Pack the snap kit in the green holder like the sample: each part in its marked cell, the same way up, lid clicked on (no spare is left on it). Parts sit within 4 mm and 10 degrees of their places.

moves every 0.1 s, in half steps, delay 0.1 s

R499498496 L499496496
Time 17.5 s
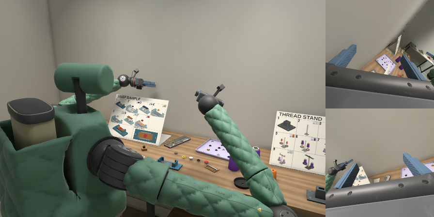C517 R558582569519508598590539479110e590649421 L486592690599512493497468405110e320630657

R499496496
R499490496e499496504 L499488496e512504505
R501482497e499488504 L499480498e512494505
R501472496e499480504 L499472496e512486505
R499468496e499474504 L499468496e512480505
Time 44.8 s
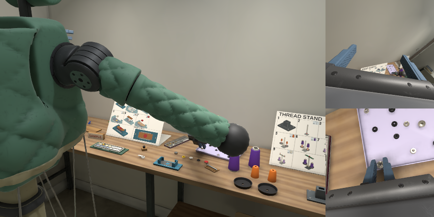C517 R557670607532583546582500443016e559594460 L353509693592512537539467414110e218547589

R402478511500492500500
R394476514500492500500
R393478512500492500500
R389482512500490500500
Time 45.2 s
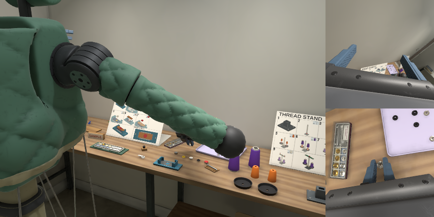C517 R537665610530583548585500447016e557598464 L352509693592512537539467414110e218547589

R389484512499488503500
R389484512499488503500
R390488511500490500500e467542547
R387492513500488500500e462546550
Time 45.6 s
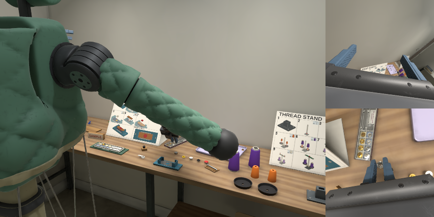C517 R514662613526583549589500454016e553604472 L352509693592512537539467414110e218547589

R389492512500488500500
R390492511500488500500
R386494511500488500500
R390494514501488502500
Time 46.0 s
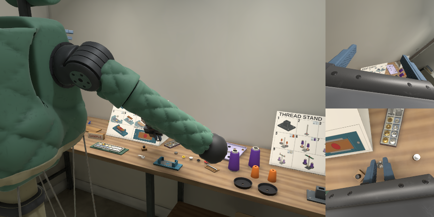C517 R489661616522583551592500462016e546612481 L352509693592512537539467414110e218547589

R390496514501488502500
R389496512498488501500
R388496510498488501500e443540561
R389498512500488500500
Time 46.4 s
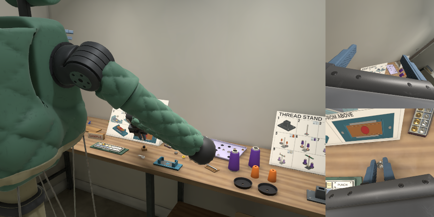C517 R465660619517583553595500470016e537620493 L352509693592512537539467414110e218547589

R388502510500488500500
R389502512500488500500
R390504511500490500500
R393506512500490500500e430532558
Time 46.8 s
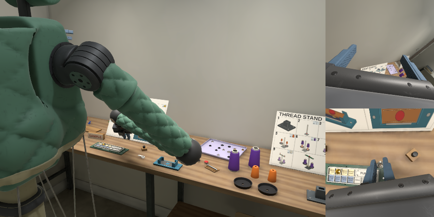C517 R441661622512584554598500478016e524627505 L352509693592512537539467414110e218547589

R392508513501490502500
R390512511501492502500
R393516512500492500500
R408520510500492500500
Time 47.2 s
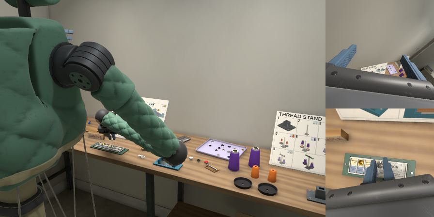C517 R417663625508584554599500485016e510633516 L352509693592512537539467414110e218547589

R431524506
R459528501e459516510
R484528500e475512501
R499518498e488506500
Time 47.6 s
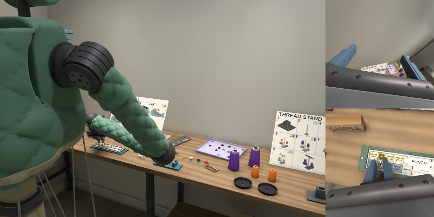C517 R402669627507584554599500488016e499637522 L352509693592512537539467414110e218547589

hold
hold
hold
hold
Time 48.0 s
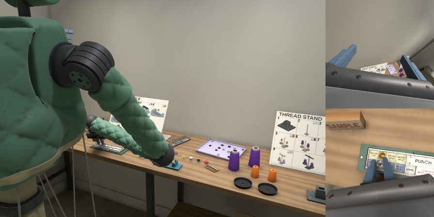C517 R401672627506584554599500488016e498638521 L352509693592512537539468414110e218547589

hold
hold
R501496497
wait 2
R501504497500498500500
R501508497
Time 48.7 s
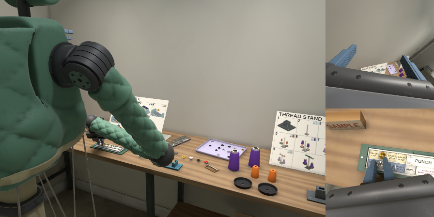C517 R401672627506584554599500488016e498638521 L352509693592512537539467414110e218547589

R502506496
hold
hold
hold
R501498497500500500510
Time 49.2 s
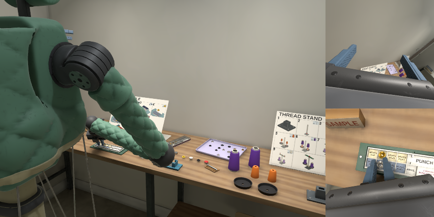C517 R401673627506584554599500489016e498638521 L352509693592512537539467414110e218547589

R501498497500500500506
hold
hold
R503484498
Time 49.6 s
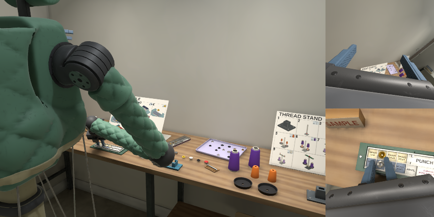C517 R401673627506584554599500489022e498638521 L352509693592512537539467414110e218547589

R510464497500502500500
R536454490500508500500
R573460482500516500500
R601468478503522501500e547492461
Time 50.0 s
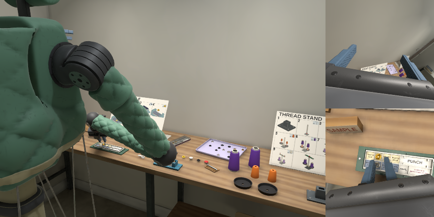C517 R407667626508584554599500485022e500637521 L352509693592512537539467414110e218547589

R611476476503526501500e547494454
R613482475502528499500e544492456
R613482475502530499500
R611486476502532499500
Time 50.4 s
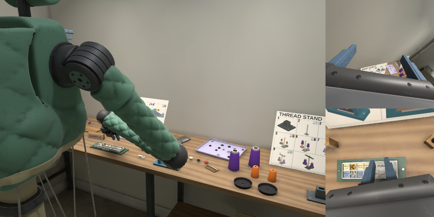C517 R430662621518583553594500467022e512635510 L353509693592512537539468414110e218547589

R613488475502532499500
R615490474501534497500
R612490473501534497500
R615492474502536499500e525492460
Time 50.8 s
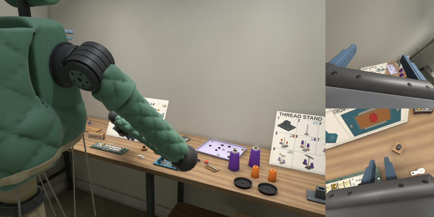C517 R454660617531582547583500445022e521632500 L352509693592512537539467414110e218547589

R612494473502536499500e522494462
R612494473501536497500e522492466
R612494473501536497500
R612496473501538497500
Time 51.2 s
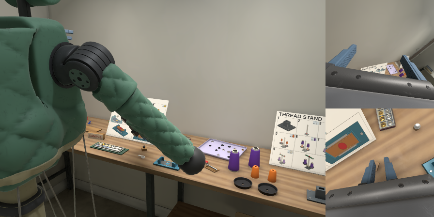C517 R478659611543582538566500425022e528629490 L352509693592512537539468414110e218547589

R609496476501538497500
R610498474501538497500
R609498473502538499500
R611498472502538499500
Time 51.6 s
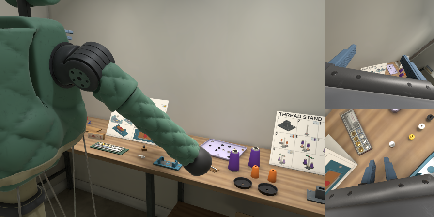C517 R502659606553581525543500410022e533626483 L352509693592512537539467414110e218547589

R612498473501538497500
R610498474501538497500e507494489
R608500474501536497500e505496492
R608502471501536497500
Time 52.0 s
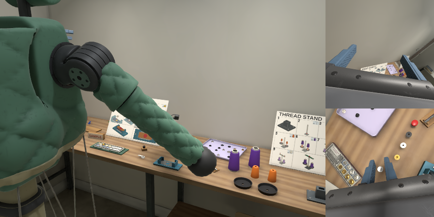C517 R525659601559580510516500401022e536624478 L352509693592512537539467414110e218547589

R609502473501536497500
R610502474501536497500
R609502473499536498500
R611504472499534498500
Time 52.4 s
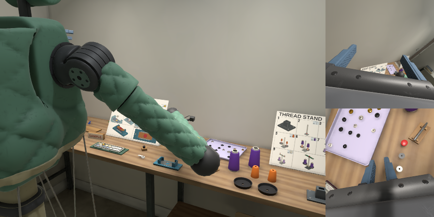C517 R549660596560579494489500401022e539622475 L352509693592512537539467414110e218547589

R612506473501532497500
R609508473501530497500
R608510474499530498500
R606514475499528498500
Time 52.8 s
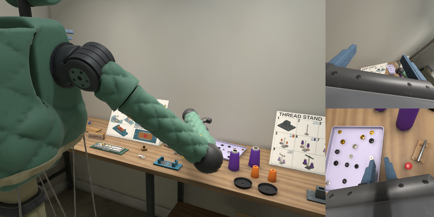C517 R573662590558579479466500406022e541619475 L352509693592512537539467414110e218547589

R604516476499526498500
R600516476499524498500
R587516479501520497500
R565518485502512499500
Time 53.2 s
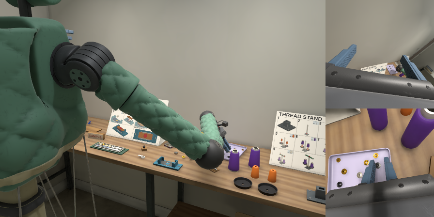C517 R594666586553578467448499414022e543616478 L352509693592512537539467414110e218547588

R542522489500506500500
R519518493
R507508496
hold
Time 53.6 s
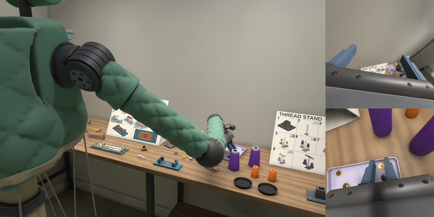C517 R602670584552578465445499417022e543616480 L352509693592512537539468414110e218547588

R501498497
hold
hold
hold
R501500497
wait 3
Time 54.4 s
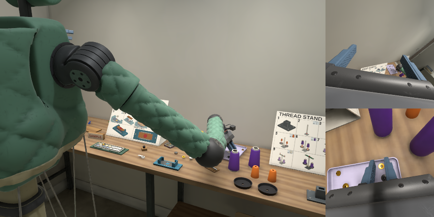C517 R602671584552578465445500417022e543616480 L352509693592512537539467414110e218547588

R500510500
R500522500502500499500
R499522498
R501516497
R502508499500498500500
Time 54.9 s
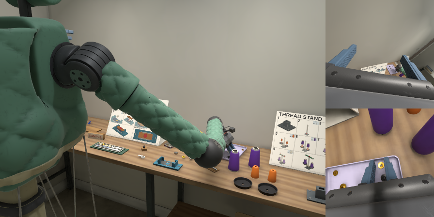C517 R602674584553578465445500417022e542617481 L352509693592512537539467414110e218547588

hold
hold
hold
R499498498500500500478
hold
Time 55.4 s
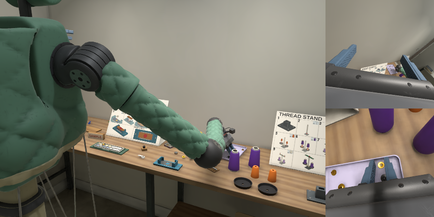C517 R602675584553577466445500416022e542617481 L352509693592512537539467414110e218547588

R501498497
hold
R501494497
R501484497
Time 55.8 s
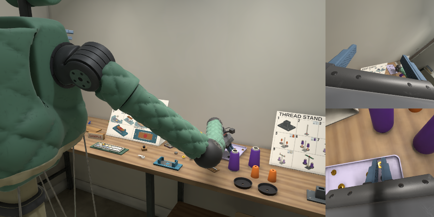C517 R602675584553577466445500416009e542617481 L352509693592512537539467414110e218547588

R501474497
R501468497
R501474497
R501486497
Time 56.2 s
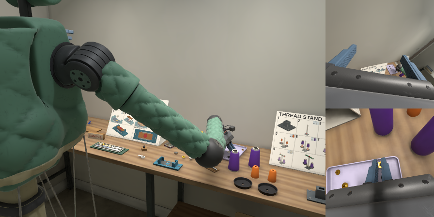C517 R602671584553577466446500416009e543616480 L352509693592512537539467414110e218547588

hold
hold
hold
R479494503500496500500e490510511
R452490510500490500500e488514503
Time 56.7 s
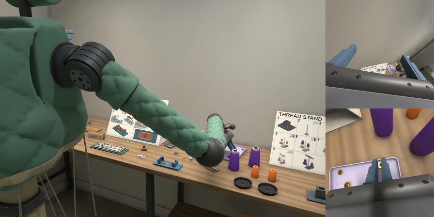C517 R602669584553577466445500416009e543615480 L352509693592512537539467414110e218547588

R423486515500482500500e488514495
R411482518501478502500e490512494
R401480521501474502500e490512494
R397482521500470500500e489512497
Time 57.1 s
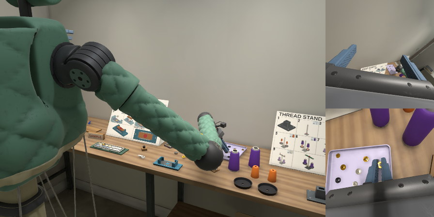C517 R588667588557578472456500410009e542618477 L352509693592512537539467414110e218547588

R398484523500468500500
R396486524499468503500
R398488523499468503500
R398488523501464502500
